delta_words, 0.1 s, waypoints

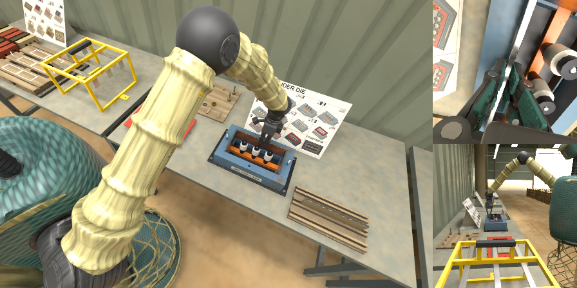R 270 760 560, 0 100 0, -44 0 -90, 8. Base. Camera 863, 4 82 57, 100 -5 0

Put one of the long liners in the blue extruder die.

R left 1 down 2 tipaway 0 close 8 B500500500
